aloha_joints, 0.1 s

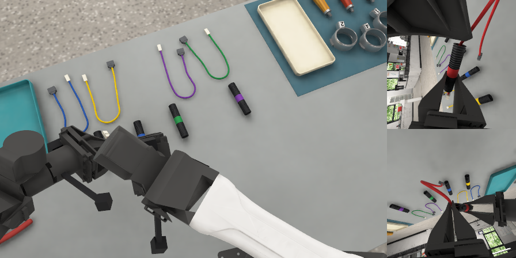R joints 46 -12 106 58 102 41, 275 -88 174, 48 19 -86, -9 98 17, 4. L joints 38 -2 127 -3 72 91, 344 -42 161, 45 -74 -50, -42 32 -85, 21. Camera 154 -147 760, 32 -8 -94, -22 -98 1
[0.663, -0.038, 2.219, -0.057, 1.254, 1.580, 0.27, 0.806, -0.208, 1.846, 1.006, 1.785, 0.709, 0.05]

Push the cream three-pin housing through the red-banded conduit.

[0.725, -0.075, 2.322, -0.108, 1.368, 1.599, 0.21, 0.808, -0.294, 2.028, 0.870, 1.740, 0.680, 0.00]
